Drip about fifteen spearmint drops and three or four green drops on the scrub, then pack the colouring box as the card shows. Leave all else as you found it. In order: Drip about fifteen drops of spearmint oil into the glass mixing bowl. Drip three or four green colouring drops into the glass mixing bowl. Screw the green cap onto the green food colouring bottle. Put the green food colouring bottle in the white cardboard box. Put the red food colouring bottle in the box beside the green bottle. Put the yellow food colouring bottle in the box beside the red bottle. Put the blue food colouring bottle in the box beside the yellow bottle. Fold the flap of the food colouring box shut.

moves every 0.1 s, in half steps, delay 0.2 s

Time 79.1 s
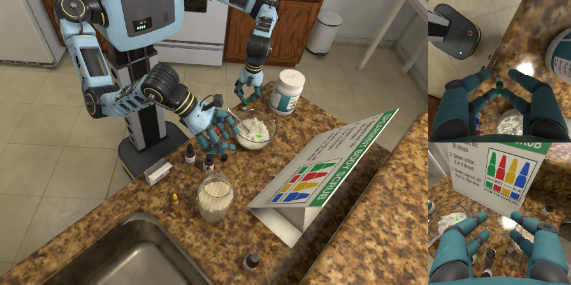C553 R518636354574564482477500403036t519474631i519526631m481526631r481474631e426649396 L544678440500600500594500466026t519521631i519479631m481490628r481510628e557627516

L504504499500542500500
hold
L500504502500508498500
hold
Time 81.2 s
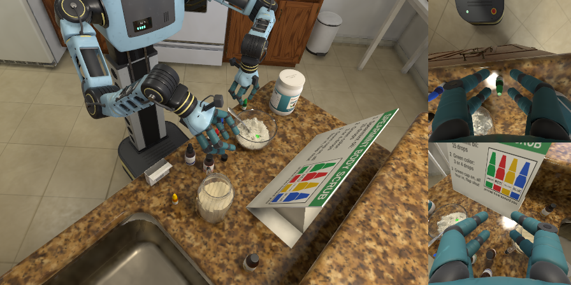C553 R518636353574564482477500403036t519474631i519526631m481526631r481474631e426649396 L539678439500600500571500571032t519524631i519476631m481477631r481523631e556630514

L494500477500350500500e490514474
L499498478500350500500
L503498480500354500500
L507498483498366500500
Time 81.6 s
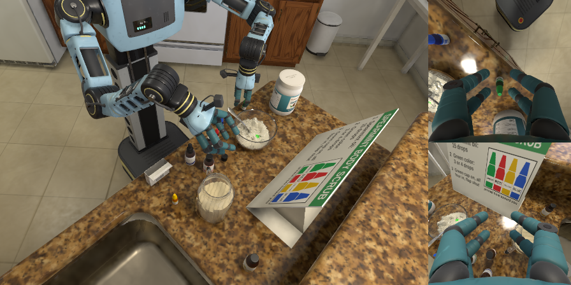C553 R518636353574564482477500403036t519474631i519526631m481526631r481474631e426649396 L538678435500600501485499599032t519524631i519476631m481476631r481524631e554634509

L508500487498382500500
L507498491498406498500
L507500495500430498500
L503500496500458500500
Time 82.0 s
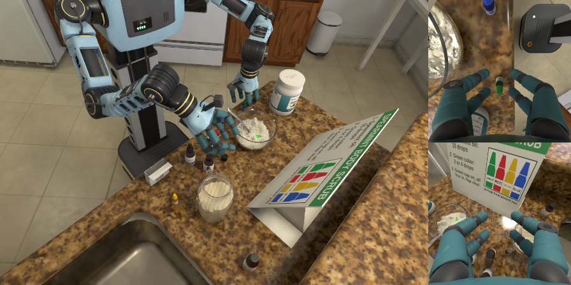C553 R518636353574564482477500403036t519474631i519526631m481526631r481474631e426649396 L539678433500600500426500568032t519524631i519476631m481476631r481524631e552636507

hold
hold
hold
hold
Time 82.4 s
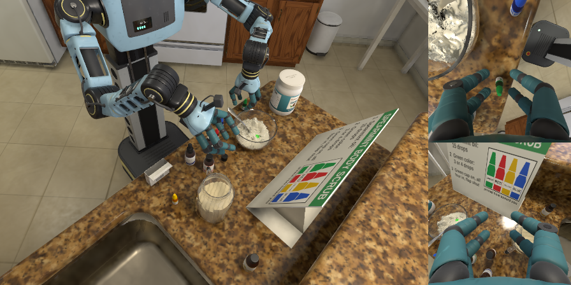C553 R518636353574564482477500403036t519474631i519526631m481526631r481474631e426649396 L540678432500600500415500553032t519524631i519476631m481476631r481524631e552637506

hold
Lm500505501r500495501
Lm500512497r500488497
hold
Lm500512496r500488496
Lm500511495r500489495
Lm500511495r500489495
